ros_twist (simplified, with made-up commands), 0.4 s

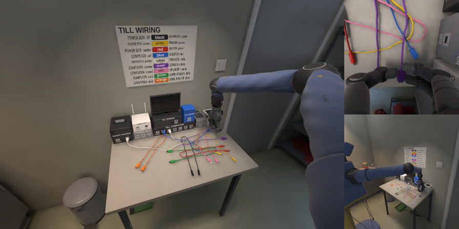R 838 -584 843, -1 -12 -99, 99 -11 0, 10, tips 0 -18 159, 15 9 161, -15 18 160. Base. Head -17 32. Camera 143 -35 1499, 81 -24 -54, -29 -96 0

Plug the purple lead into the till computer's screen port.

twist: {linear: {x: 0.001, y: 0.227, z: 0.033}, angular: {x: 0.00, y: -0.12, z: 1.25}}
gripper: {position: 0.000}
thumb: {thumb_x: 0.000, thumb_y: 0.000, thumb_z: 0.000}
index: {index_x: 0.000, index_y: 0.000, index_z: 0.000}
middle: {middle_x: 0.000, middle_y: 0.000, middle_z: 0.000}
cmd_vel: {linear: {x: 0.000, y: 0.000}, angular: {z: 0.000}}
head: {pan: 0.00, tilt: 0.00}
